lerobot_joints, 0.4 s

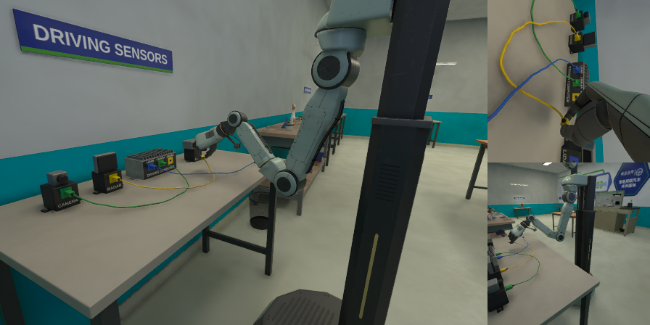R joints 2 12 123 14 -83 -69, 653 15 78, 56 -36 -74, 54 84 0, 1, tips 19 43 148, 22 72 150, 8 54 76, -13 52 67. Torso joints 547. Base. Camera -163 783 351, 58 -77 -26, -80 -60 3
{"j1.pos": 2.0, "j2.pos": 11.7, "j3.pos": 122.8, "j4.pos": 14.5, "j5.pos": -82.6, "j6.pos": -69.1, "grip.pos": 1, "thumb_x.pos": 19.4, "thumb_y.pos": 43.1, "thumb_z.pos": 148.4, "index_x.pos": 22.0, "index_y.pos": 72.4, "index_z.pos": 150.2, "middle_x.pos": 8.4, "middle_y.pos": 54.0, "middle_z.pos": 75.9, "ring_x.pos": -13.3, "ring_y.pos": 51.7, "ring_z.pos": 67.5, "t1.pos": 546.9, "forward.pos": 0.0, "left.pos": 0.0, "turn_left.pos": 0.0}

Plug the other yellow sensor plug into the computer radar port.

{"j1.pos": 3.4, "j2.pos": 16.3, "j3.pos": 114.9, "j4.pos": 29.3, "j5.pos": -85.1, "j6.pos": -83.1, "grip.pos": 0, "thumb_x.pos": 24.4, "thumb_y.pos": 68.1, "thumb_z.pos": 139.4, "index_x.pos": 25.8, "index_y.pos": 47.4, "index_z.pos": 139.6, "middle_x.pos": 8.4, "middle_y.pos": 54.0, "middle_z.pos": 76.0, "ring_x.pos": -13.3, "ring_y.pos": 51.8, "ring_z.pos": 67.5, "t1.pos": 546.9, "forward.pos": 0.0, "left.pos": 0.0, "turn_left.pos": 0.0}
